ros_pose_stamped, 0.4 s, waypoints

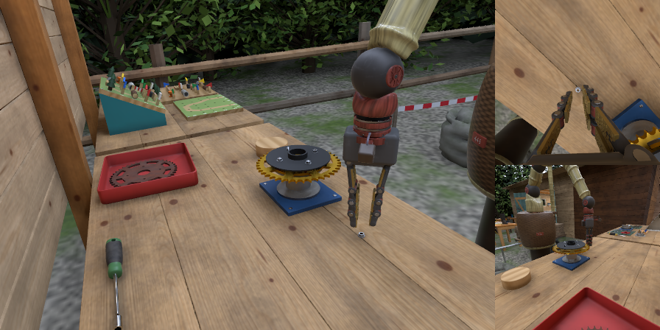R 564 305 54, 1 1 -100, 96 -27 1, 22. Base. Camera 715 882 435, 12 -90 -41, -99 -10 -8
pose: {position: {x: 0.5636, y: 0.3050, z: 0.0536}, orientation: {x: 0.797, y: 0.604, z: 0.005, w: 0.000}}
gripper: {position: 0.0221}
base: {forward: 0.0000, left: 0.0000, turn_left: 0.000}

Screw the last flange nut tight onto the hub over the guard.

pose: {position: {x: 0.5641, y: 0.3052, z: 0.0187}, orientation: {x: 0.797, y: 0.604, z: 0.005, w: 0.000}}
base: {forward: -0.0001, left: 0.0000, turn_left: 0.000}
